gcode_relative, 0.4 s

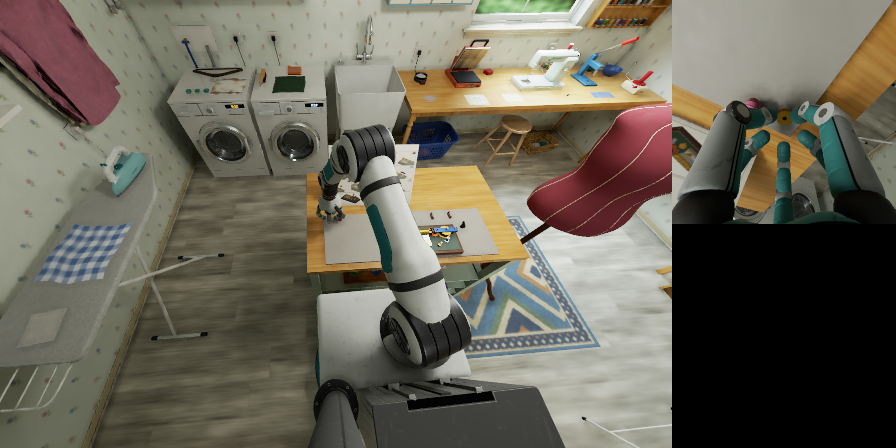R 609 163 59, 0 0 -100, 43 90 0, 37, tips 0 -27 147, 25 -8 147, 16 21 147, -16 21 147, -25 -8 147. Base. Camera 4 196 941, 53 -5 -84, -9 -100 1

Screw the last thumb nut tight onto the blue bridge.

G91 G1 X-0.4 Y0.3 Z-25.9 A0.0 B0.0 C0.0 S35.2
M100 (thumb) 0.0 2.1 0.0
M100 (index) -1.3 1.2 -0.1
M100 (ring) 1.3 -1.1 0.3
M100 (little) 2.1 0.5 0.1
